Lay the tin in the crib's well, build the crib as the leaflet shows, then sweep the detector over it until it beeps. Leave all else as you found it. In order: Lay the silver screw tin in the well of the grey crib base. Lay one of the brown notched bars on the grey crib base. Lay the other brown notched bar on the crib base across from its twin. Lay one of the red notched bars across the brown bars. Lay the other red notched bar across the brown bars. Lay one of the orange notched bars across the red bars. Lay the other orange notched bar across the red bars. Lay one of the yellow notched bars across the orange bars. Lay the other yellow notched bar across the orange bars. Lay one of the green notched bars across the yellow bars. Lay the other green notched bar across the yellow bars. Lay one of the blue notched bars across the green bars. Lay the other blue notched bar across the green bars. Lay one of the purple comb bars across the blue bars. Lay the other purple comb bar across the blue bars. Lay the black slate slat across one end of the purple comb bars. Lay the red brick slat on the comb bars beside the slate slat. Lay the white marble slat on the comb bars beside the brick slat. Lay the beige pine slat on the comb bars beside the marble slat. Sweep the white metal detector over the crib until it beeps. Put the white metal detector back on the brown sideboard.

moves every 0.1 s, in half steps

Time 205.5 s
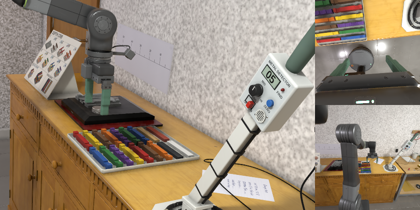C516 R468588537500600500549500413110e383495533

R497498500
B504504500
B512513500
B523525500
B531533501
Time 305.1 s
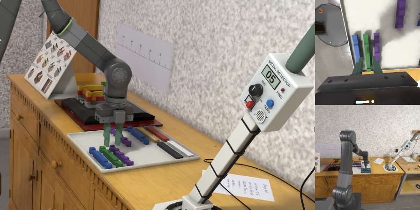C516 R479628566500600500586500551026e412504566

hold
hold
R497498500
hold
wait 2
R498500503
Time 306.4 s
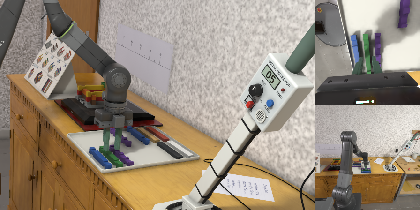C516 R479631567500600499586500551026e415506567

R497532500
R497528500
R497518500501500498484
R497508500
hold
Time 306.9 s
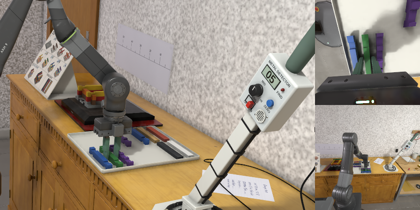C516 R479638567500600500586500551015e419508568

hold
R498498499
R498498499500500500493
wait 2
R497476500
R498448503
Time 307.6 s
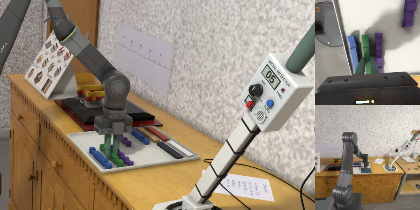C516 R479634567500600500586500551015e418507567

R491422518
R484408541
R476414570
R468430594
R464448606
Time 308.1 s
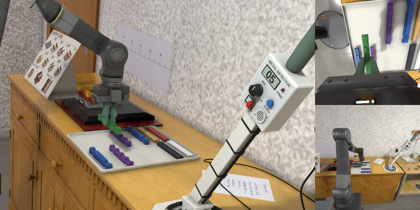C516 R473613584501600499586500551015e401500569

R462458609
R461466614
R460472615
R461476616
R461480616
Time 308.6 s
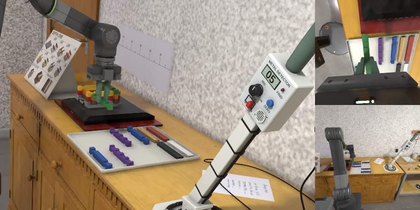C516 R463605615501600499586500551015e393498577

R461484616
R460488618
R460490618
R460494618
R461498616
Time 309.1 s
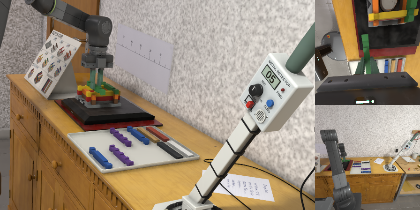C516 R452602648500600499586500551015e391502590

R461500616
R461504616
R461508616
R463516610
R466524597
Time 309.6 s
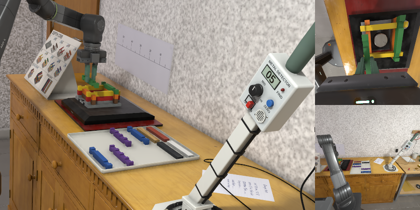C516 R442605680500600499586500551015e391511609

R477528566
R487526533
R494514511
hold
R500498497
hold
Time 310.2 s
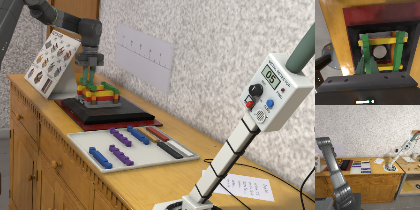C516 R440610687500600500586500551015e391516616

hold
hold
R501498496
R502498494
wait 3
R497504498
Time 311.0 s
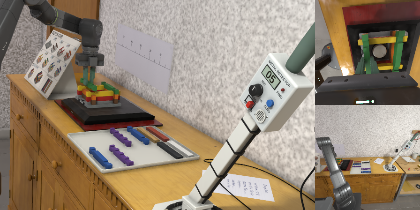C516 R440610687500600500586500551015e391516616

R497512498
R498514499
R500510497
R500508497
R500508497
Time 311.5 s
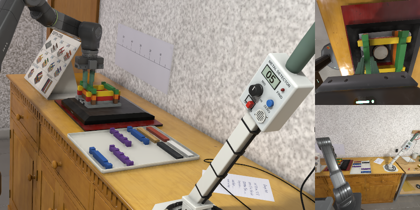C516 R440613687500600500586500551015e391517617

R500506497
R500504497
hold
hold
hold
R498498499500500500511
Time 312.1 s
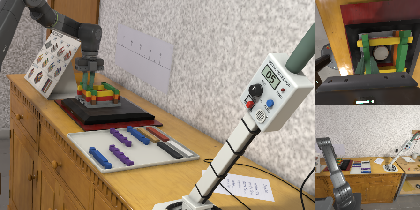C516 R440615687500600500586500551015e391518617

hold
hold
hold
hold
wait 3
R500472497
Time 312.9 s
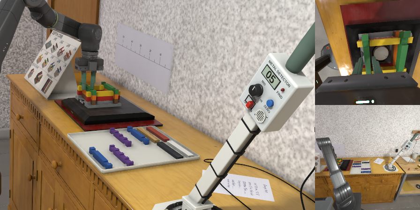C516 R440615687500600500586500551026e391518617

R504446491
R527438465
R553448437
R573466418
R582484409
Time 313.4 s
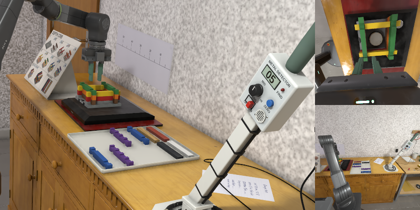C516 R450602675500600500586500551026e394512608

R585496406
R583502405
R583506405
R583514405
R585522406
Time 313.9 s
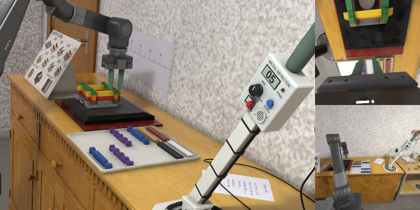C516 R473604650500600500586500551026e404511598

R582530409
R578542411
R573556418
R561572431
R546582447
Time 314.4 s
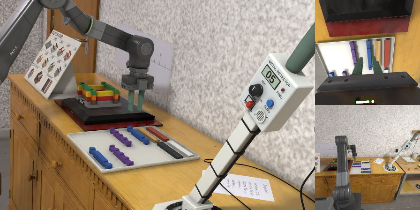C516 R494617627500600500586500551026e419516593

R526568469
R510546487
R500522497
hold
hold
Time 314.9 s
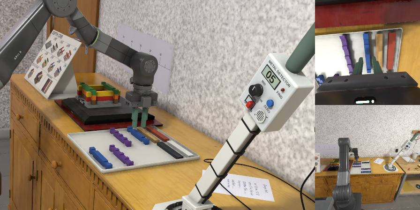C516 R498629623500600500586500551026e425521594

hold
hold
hold
R497498500
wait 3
R498510499
R498524499
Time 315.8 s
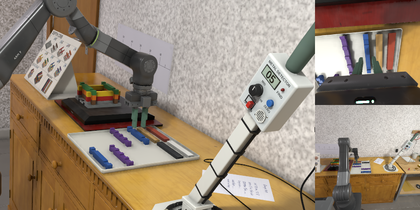C516 R498629623500600500586500551026e425521594

R498532499
R498534499
R498528499
R498518499500500500484
R500506500
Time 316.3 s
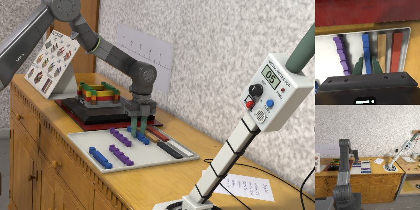C516 R498637623500600500586500551026e428524596

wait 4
R498498499500500500493
hold
hold
R497476500
R496450502500502500500
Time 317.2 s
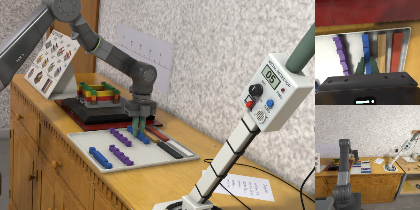C516 R498636624500600500586500551015e427524596

R490420510500510500500
R482404524500518500500
R468408546500532500500
R457424563500546500500
R448440574500552500500
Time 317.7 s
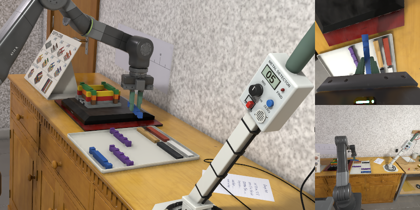C516 R491614633500600500596500529015e416516595

R445450579500552500500
R442460582502552501500
R442464586502552501500
R439472587500552500500
R439478587500554500500
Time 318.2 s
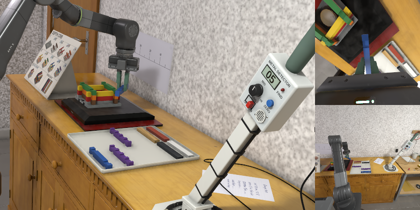C516 R476603656500600499598500479015e407514602

R440482588502554501500
R440486588502552501500
R439490587500552500500
R437494588500552500500
R437498588502552501500
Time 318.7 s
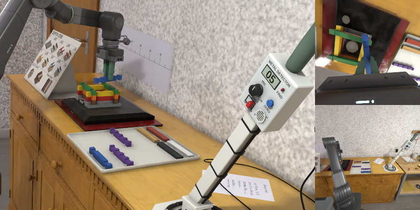C516 R461600679500600499579499439015e400519614

R439504587502550501500
R441514583501540498500
R445524579501528498500
R461528554502516501500
R481526525
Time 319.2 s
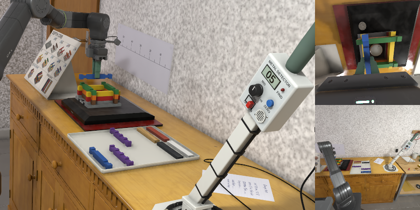C516 R445605703500600499551499414015e395528627

R494514508
hold
hold
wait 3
R499498494
hold
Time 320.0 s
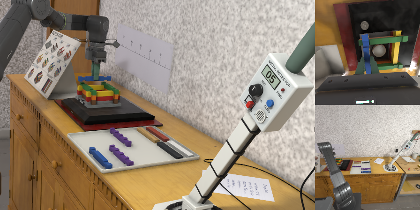C516 R444607704499600500551500414015e395529628

R501496496
hold
hold
R497506498
R497512498
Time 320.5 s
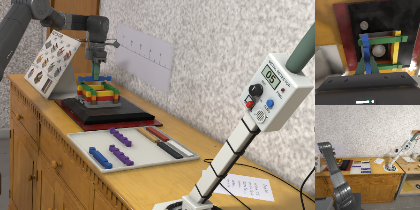C516 R444608704499600500551500414015e395529628

R498514499
R500512497
R500510497
R500506497
R500506497
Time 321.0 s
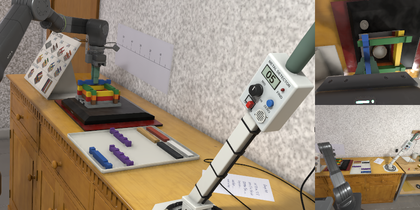C516 R444611704500600500551500414015e395530629

R500504497
R500502497
hold
hold
R500498497500500500511
hold
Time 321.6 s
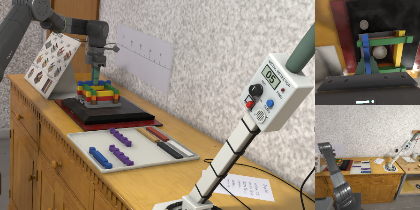C516 R444612704500600500551500414015e395530629

hold
hold
hold
hold
R497472498
R500446490
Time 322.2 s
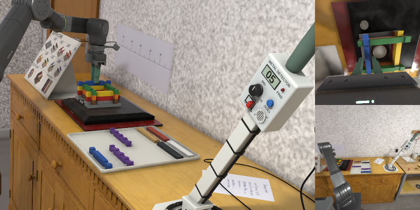C516 R444608704500600500551500414026e395529628

R507440455500496500500
R516452417500490500500
R521468387500478500500
R522482376500464500500
R523490374500458500500
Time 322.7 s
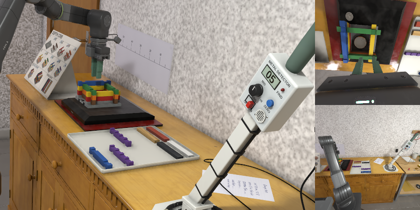C516 R449599678500600500567500426026e394514611

R523494374500458500500
R523496371500458500500
R523498371498458499500
R523502374498460499500
R523504374500460500500
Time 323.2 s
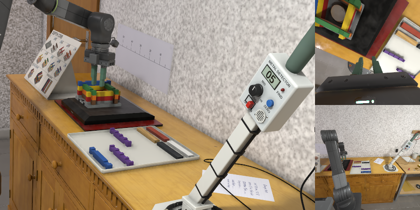C516 R455600644500600500591500458026e392503591

R525506373500458500500
R523508371498458499500
R523510374498458499500
R522514376498458499500
R522518376498458499500
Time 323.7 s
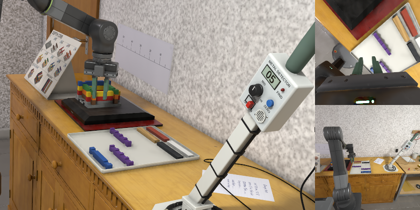C516 R462603609500600501600500497026e390497575

R522522376498458499500
R524526377498458499500
R524532380497458500500
R523542381497458500500
R521552387500460500500
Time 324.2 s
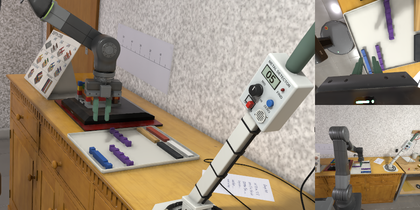C516 R468613576500600500593500536026e395497566

R520566402500466500500
R517574422498472499500
R509566452498484499500
R503546480
R499524494
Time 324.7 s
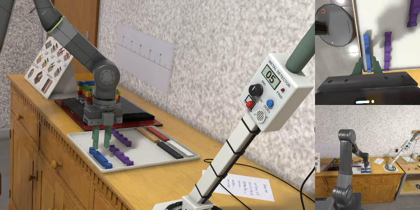C516 R471628562500600501586500551026e408502563

R500508500498500499500
hold
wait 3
R499498502
R498498503
hold
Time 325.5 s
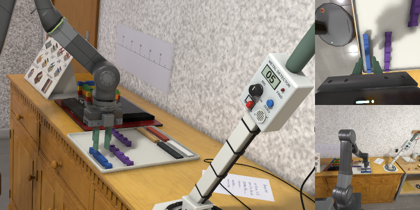C516 R471629562500600500586500551026e409502564

hold
hold
R497510500
R497522500
R500532500
R498534499
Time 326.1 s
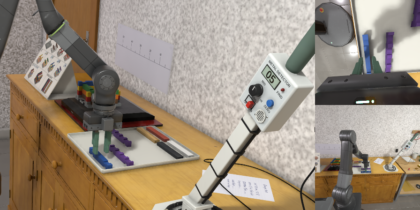C516 R471633562500600500586500551026e412504564

R498528499
R497518500500500500484
R497508500
hold
hold
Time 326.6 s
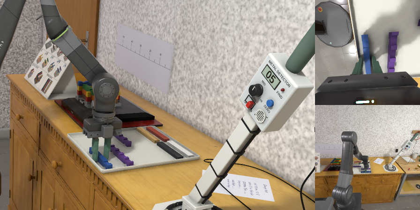C516 R471638562500600500586500551025e415506565

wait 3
R497498500500500500493
hold
hold
R498476499
R499450502
R495422516500506500500
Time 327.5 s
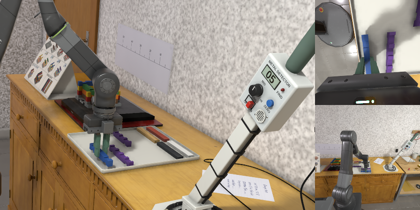C516 R471633563500600500586500551015e411503564

R494406538500514500500
R490410566500528500500
R487426589500540500500
R487442603500546500500
R486452610500548500500
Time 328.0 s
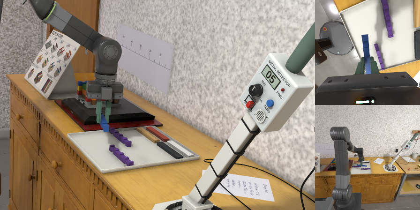C516 R469611582500600499597500524015e396497567

R485462615502548501500
R486468617503548500500
R486474617503548500500
R484480619502548501500
R484484619502548501500
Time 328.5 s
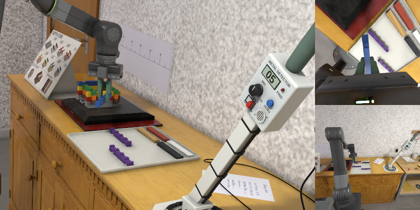C516 R465603613500600500598500478015e393498577

R484486619500548500500
R484488619501548498500
R483492621503548500500
R484496619502548501500
R486500620502548501500
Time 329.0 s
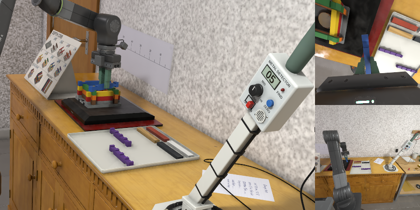C516 R461600647500600499578499437015e396504592

R484504619503548500500
R484508616501544498500
R486516610501534498500
R487524599502522501500
R492526567502510501500
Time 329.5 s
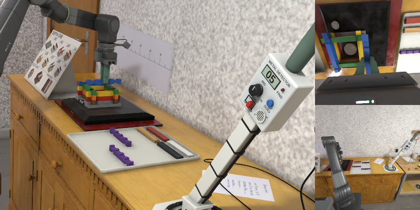C516 R457604678500600499551499414015e399516612

R496524535
R497514510
hold
hold
hold
hold
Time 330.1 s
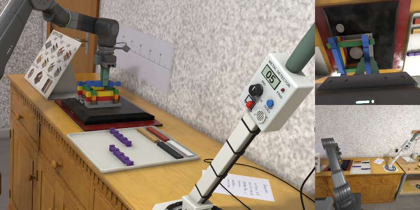C516 R457607683500600500551500414015e399520616

hold
R502498494
R500498493
hold
hold
hold
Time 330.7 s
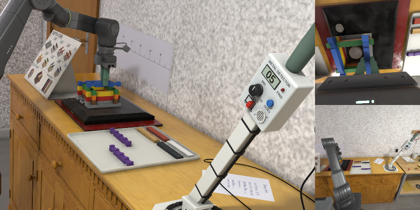C516 R457607682500600500551500414015e399519615

R498506499
R498512499
R500514497
R500512497
R500510497
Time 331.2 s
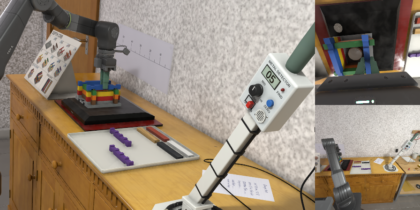C516 R457611682500600500551500414015e400520616

R500508497
R500506497
R500504497
hold
hold
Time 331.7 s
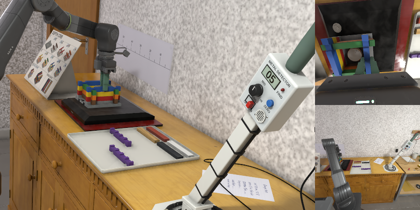C516 R457612682500600500551500414015e400521617

R500498497500502500511
hold
hold
hold
hold
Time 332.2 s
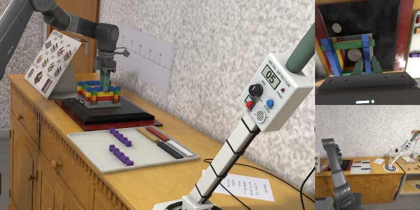C516 R457612682500600500550500413026e400521617

hold
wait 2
R498472499
R500446493501498498500
R511438463501488498500
R524448430500476500500
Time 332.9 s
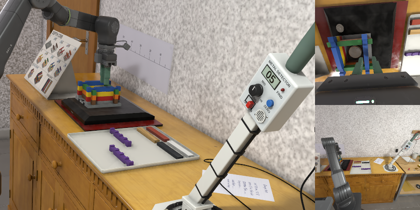C516 R458604680501600500553500415026e399517613

R531466413499462502500
R533484412500450500500
R532496412500444500500
R532500409500444500500
R532506409500444500500
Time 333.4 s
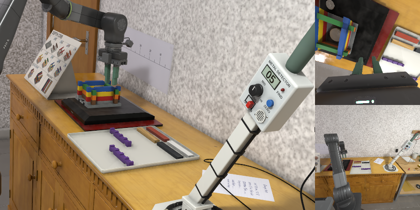C516 R467600656500600501585500447026e400509599

R531512410498444499500
R531516413498444499500
R531522413498444499500
R530528415500444500500
R528536418500444500500
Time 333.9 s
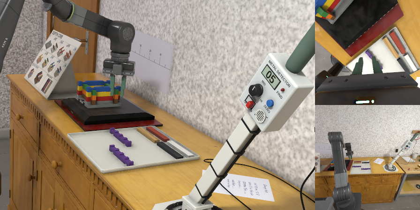C516 R476605632500600501600500498026e404506589

R526546424498444499500
R524556430498444499500
R518568443498448499500
R514574458500454500500
R507566475500470500500
